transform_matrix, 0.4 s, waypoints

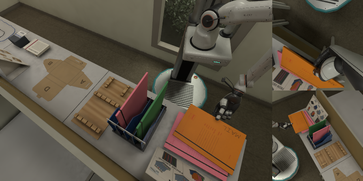R 517 165 29, 93 -38 0, 0 0 -100, 2, tips 22 53 176, 33 77 178, 10 77 178, -14 57 89, -30 56 81. Base. Camera 897 -220 874, -47 -17 -86, -26 97 -5
matrix: -0.378 -0.001 0.926 0.517 -0.926 -0.003 -0.378 0.165 0.003 -1.000 0.000 0.029; gripper: 0.002; thumb: 0.022 0.053 0.176; index: 0.033 0.077 0.178; middle: 0.010 0.077 0.178; ring: -0.014 0.057 0.089; little: -0.030 0.056 0.081
base: 0.000 0.000 0.000

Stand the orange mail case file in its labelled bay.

matrix: -0.377 0.000 0.926 0.527 -0.926 -0.004 -0.377 0.161 0.004 -1.000 0.001 0.074; gripper: 0.000; thumb: 0.026 0.086 0.163; index: 0.030 0.059 0.171; middle: 0.008 0.063 0.170; ring: -0.014 0.058 0.083; little: -0.030 0.058 0.075
base: 0.000 0.001 0.000
